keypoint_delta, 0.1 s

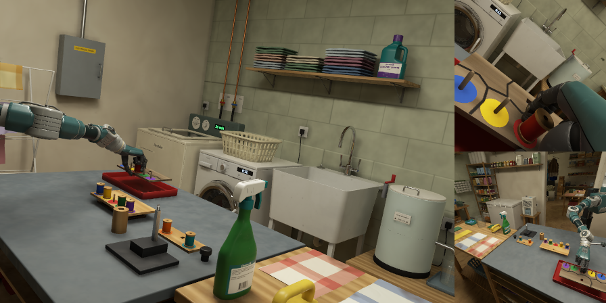R -337 378 1606, 25 94 23, 66 -34 67, 32, tips 15 24 124, 24 70 125, 6 70 125, -10 43 56, -22 42 51. Base. Camera 454, 2 15 99, 99 -15 0

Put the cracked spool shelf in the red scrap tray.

R499503500509495507490506487t502519495i499490497m500492498r500499500l501499501 B500500500
